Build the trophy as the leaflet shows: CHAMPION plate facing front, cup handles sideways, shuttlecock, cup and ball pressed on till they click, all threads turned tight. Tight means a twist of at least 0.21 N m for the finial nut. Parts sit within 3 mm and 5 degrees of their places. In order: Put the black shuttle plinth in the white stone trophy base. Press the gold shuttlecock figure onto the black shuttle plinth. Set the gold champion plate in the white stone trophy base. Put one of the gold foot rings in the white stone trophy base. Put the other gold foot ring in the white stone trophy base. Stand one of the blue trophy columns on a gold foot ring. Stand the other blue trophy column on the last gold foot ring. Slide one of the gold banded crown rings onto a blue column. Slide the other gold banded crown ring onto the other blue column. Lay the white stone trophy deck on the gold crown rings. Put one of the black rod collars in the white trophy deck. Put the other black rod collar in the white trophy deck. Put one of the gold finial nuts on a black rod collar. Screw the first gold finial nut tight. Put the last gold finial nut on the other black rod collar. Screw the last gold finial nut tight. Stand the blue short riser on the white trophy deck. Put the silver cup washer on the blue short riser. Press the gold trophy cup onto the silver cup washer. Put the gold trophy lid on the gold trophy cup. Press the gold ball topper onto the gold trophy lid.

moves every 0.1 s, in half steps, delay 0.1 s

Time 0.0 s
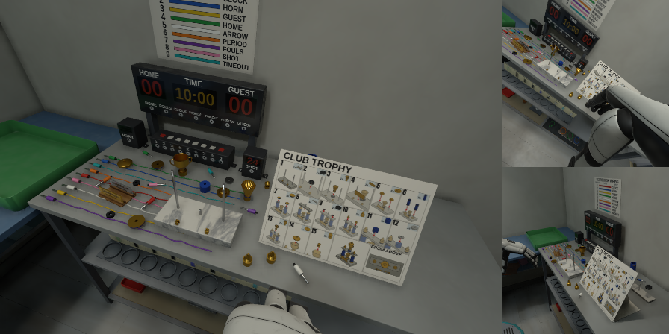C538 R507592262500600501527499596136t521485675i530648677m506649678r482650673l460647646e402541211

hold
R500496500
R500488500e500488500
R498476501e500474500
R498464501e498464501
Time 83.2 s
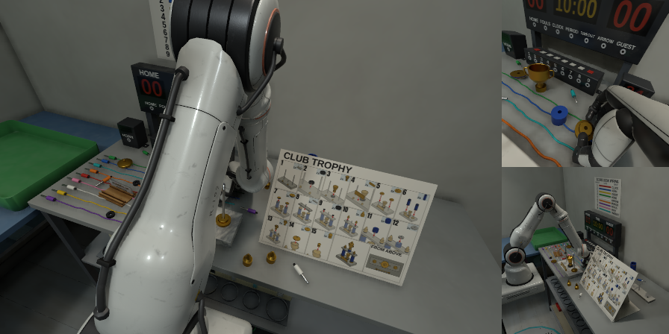C538 R489659410463593508512497599017t526540653i524596657m509561601r486557590l470555581e497514322

Rr500500496
Rm500500496r500501496l500501497
Rm500500496r500501496l500501497
hold
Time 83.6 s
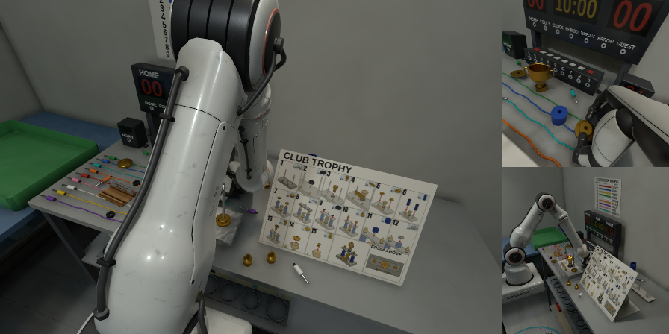C538 R489659410463593508512497599017t526541653i524596657m509561596r486557586l470557577e497514322

Rm500500496r499501496l500501497
hold
R500498496m500501497r499501497l500501498
R500478496m500502498r500502498l500501499
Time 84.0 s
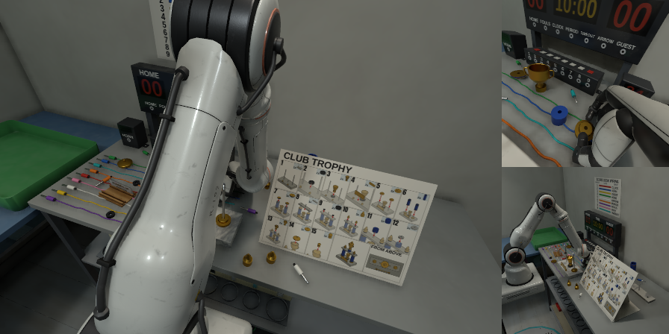C538 R489659410463593508512497599017t526541653i524596657m509561591r486558581l469558574e497514322

R500456496t500503499i501496498m500501499r500501499
R503438497t501501499i500500501m500499501r500500501
R509442496i500501501r500499501l500499501
R518460497i500501500
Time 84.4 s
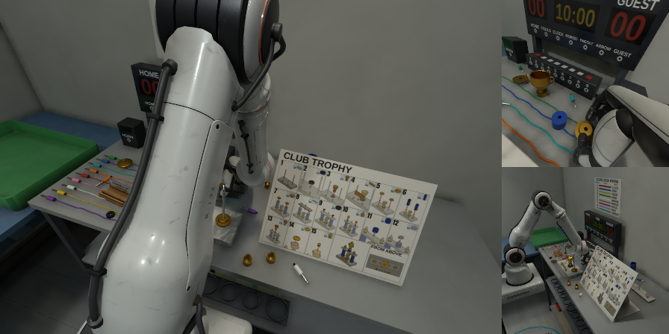C538 R489651409463593508512496599018t525540654i524595656m509562590r486559580l469559573e495509316

R521478498
R514488498t500499500m500500506r500498504l501499502
Rt499498501i500499500m500500509r500499508l502496505
Rm500500509l501498507
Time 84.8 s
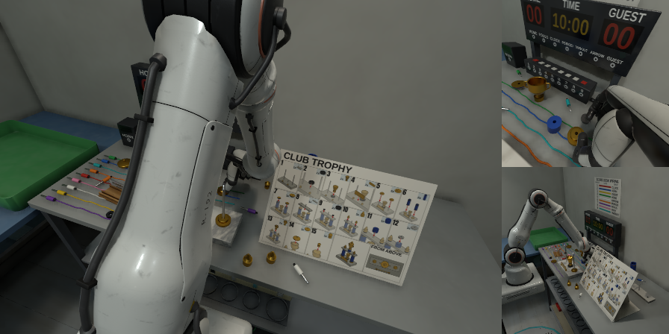C538 R493645409463593508512496599017t525541654i524596656m509561592r486558582l469558574e496507312

Rt499498501m500500508r500500504
Rm499501506r500500503l500500503
R494502500r500500503l500500503
R477514507r500500503
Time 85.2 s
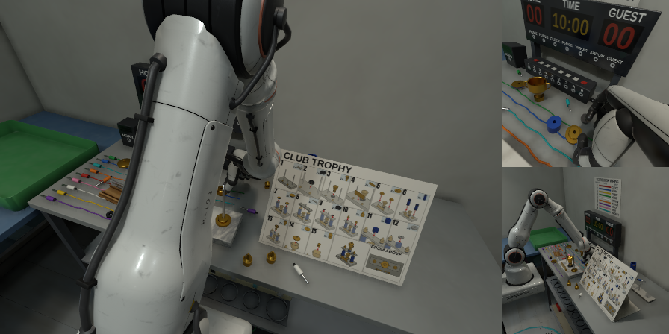C538 R493645409463593508511496599018t524538655i524595656m509561603r486557589l469556581e496507312

R468532513m500500501r500500503l501500503
R476550510l501500502
R490556502
R497548499
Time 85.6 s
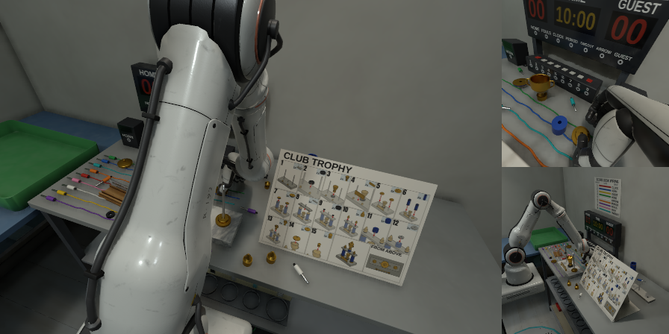C538 R487652412463593507511497599019t524538655i524595657m509562605r486557593l470555584e495511318

R499534498
R501516497
hold
hold
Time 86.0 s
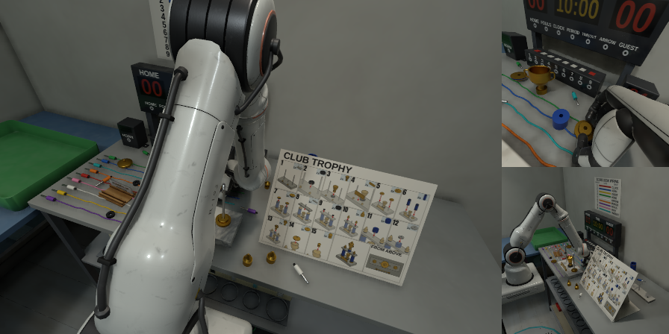C538 R487659412463593508511496599018t525539653i524595656m509562605r486557593l470555584e496514323

R500506496t499503501i500497500
R500504496t499504501i500496500
Ri500496500
R499506498i501496500
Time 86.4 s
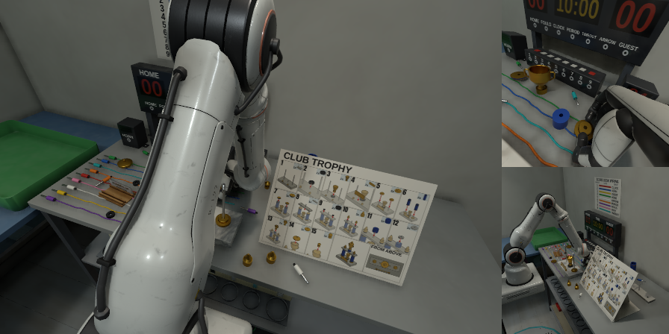C538 R487659412463593508512496599015t526541654i524592656m509562605r486557593l470555584e496514323

Rt498497501i500496500
Ri500500501
Rt499499500i500499499m500500499l500500499
Rt499502500i500498499m500500496r500501497l500501497
R500504496i500498499m500500495r500500496l501500496
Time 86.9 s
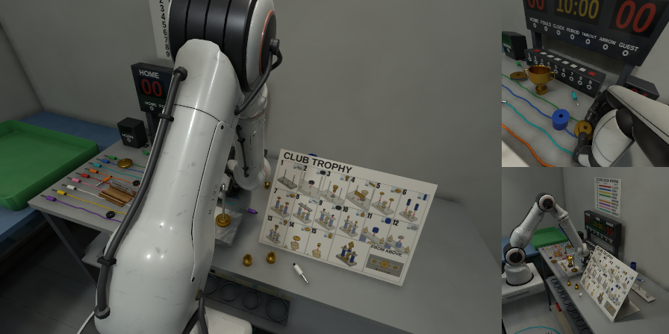C538 R487659412463593508512496599013t526541653i525590656m509562605r486557593l470555584e496514323

R500496496t499503501i500497500m500500495r500500496l501501496
R500488496m500500496r500500496l501501496
R501482497m500500496l500501497
R501478497t501504499i501496499m500500496r499501496l500501497
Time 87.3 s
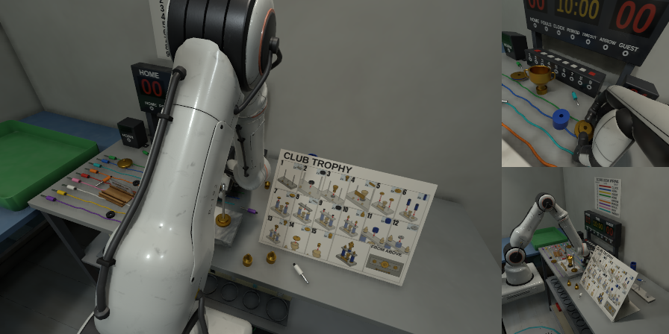C538 R487658412463593508512496599012t525542654i525589656m509562599r486557588l470556580e496514322

R501466497t500503499i500497499m500501497
R501452497r499502498
R499430498t500503499
R499414496t501504499i501496499m500500499r500502498l500500499
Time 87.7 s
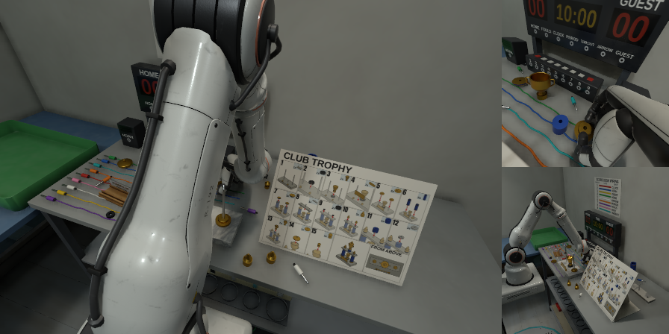C538 R487651412463593508512496599012t525542655i525589657m509563595r486558585l470558577e495510317

R499392496t501505498m500500498l500501498
R495382493i501495498m500501497r500501497l500501497
R492374490t501506498m500501497r500501497
R491372489i501494497m500501497r500501497l500501498
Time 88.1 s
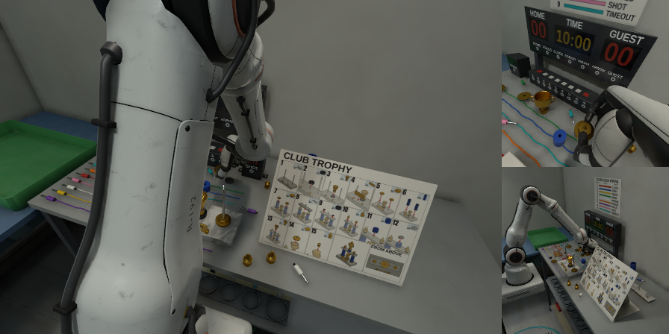C538 R486629411463593509512496599012t525543655i525589657m509563593r486560583l469558575e490501301

R487372484
R483380479498500501500t500506497
R481402480498512501500m500500499
R484430481496524501500
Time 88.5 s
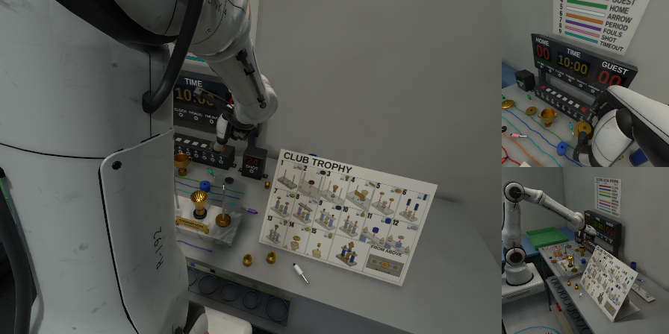C538 R483602408463593509513495599013t526542655i525589657m509564590r486561580l469559573e483495282

R485454484498528501500
R489468489500526500500
R489472489498524501500
R491474489497524499500
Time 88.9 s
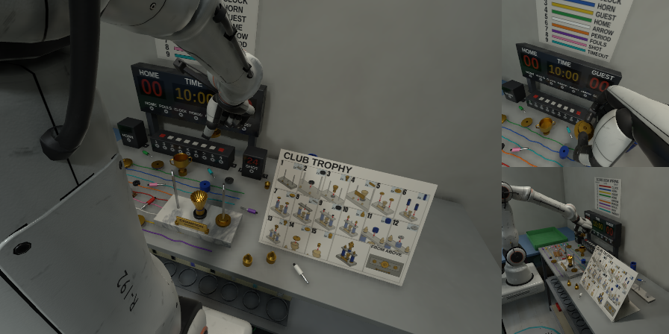C538 R480590405465592516532496595013t525542655i525589657m509564589r486561580l469559573e480494268

R489476489499524498500
R488476487500524500500
R488478486500524500500
R486478486499524498500
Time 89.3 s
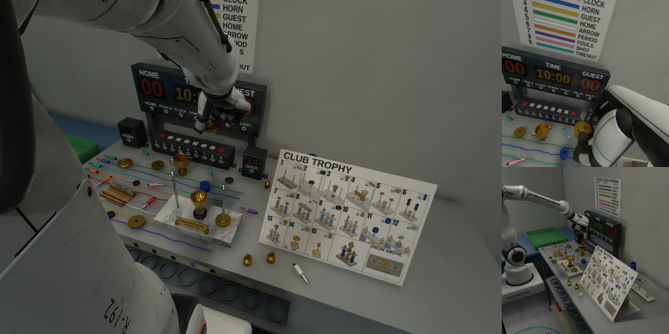C538 R478585403468592521550497587013t525542655i525589657m509564589r486561580l469559573e479495261

R483476485499526498500
R482476483498528501500
R478474479498534501500
R475472476499540498500
